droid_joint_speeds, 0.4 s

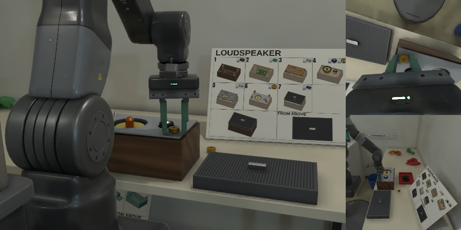R joints -2 23 110 0 47 162, 413 -51 122, 0 0 -100, -36 93 0, 34. Torso joints 411. Base. Camera -392 -328 381, 91 32 -26, 33 -95 -1

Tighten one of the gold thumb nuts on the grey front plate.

[0.00, 0.00, 0.01, 0.00, -0.01, -1.98, 0.69, 0.000, 0.000, 0.000, 0.000]
